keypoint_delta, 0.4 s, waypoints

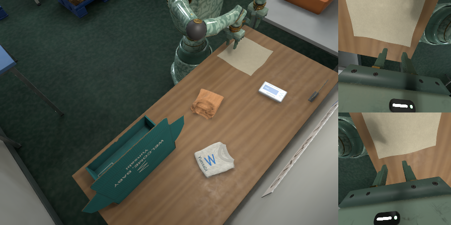R 288 989 989, 1 100 0, 72 -1 -70, 41. L 446 988 1155, -1 100 -1, -71 0 71, 40. Base. Camera 1128, -8 87 48, 100 9 0

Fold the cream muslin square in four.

R480540525504501496497501503 L479541524 B500500500
